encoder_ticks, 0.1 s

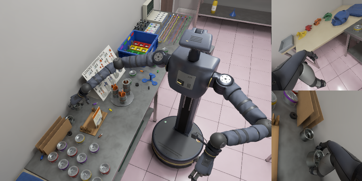R joints 51 65 -58 58 49 -50 27, 566 -675 62, -12 -22 -97, 87 -49 0, 56, tips 16 11 125, 24 82 125, 6 83 125, -10 41 57, -21 40 53. L joints 83 62 -71 101 71 -74 52, 585 298 259, -6 -19 -98, -98 -15 9, 80, tips 15 0 125, 24 -94 125, 7 -94 125, -10 -40 66, -21 -39 60. Torso joints 725. Base. Camera 1060 316 1305, -53 -42 -74, -59 81 -4
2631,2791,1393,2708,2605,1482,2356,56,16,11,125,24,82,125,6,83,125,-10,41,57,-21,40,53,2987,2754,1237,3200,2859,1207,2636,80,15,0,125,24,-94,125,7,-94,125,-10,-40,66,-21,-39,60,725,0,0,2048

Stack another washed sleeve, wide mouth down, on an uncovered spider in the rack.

2660,2848,1403,2786,2710,1457,2365,41,18,44,118,22,64,123,6,66,121,-11,42,57,-21,41,51,2999,2697,1256,3155,2918,1168,2701,80,15,0,125,24,-95,125,7,-94,125,-10,-40,66,-21,-39,60,725,0,0,2048
